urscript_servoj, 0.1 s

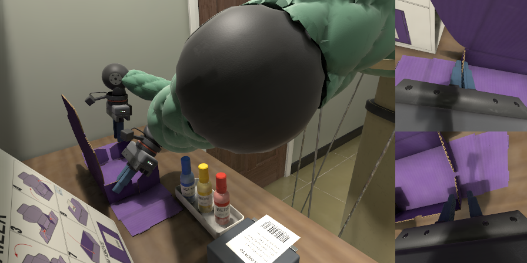R joints 20 3 -3 96 8 -107 160, 793 -231 84, 14 6 -99, 42 -91 0, 26. L joints 68 21 -110 96 18 -89 -60, 774 21 48, 69 32 -65, 41 -91 -1, 2. Torso joints 880. Base. Camera 626 597 451, -12 -90 -42, -98 17 -6
servoj([0.3464, 0.0568, -0.0528, 1.6733, 0.1353, -1.8605, 2.7947]) # right
rq_move(195) # right
servoj([1.1837, 0.3597, -1.9166, 1.6764, 0.3108, -1.5504, -1.0549]) # left
rq_move(250) # left
set_torso([0.880])
set_base([0.000, 0.000, 0.0000])

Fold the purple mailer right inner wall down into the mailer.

servoj([0.4123, 0.0893, -0.0299, 1.5838, 0.1564, -1.8308, 2.7610]) # right
rq_move(255) # right
servoj([1.1802, 0.3554, -1.9263, 1.6698, 0.2938, -1.5577, -1.0484]) # left
rq_move(255) # left
set_base([0.000, 0.000, -0.0001])
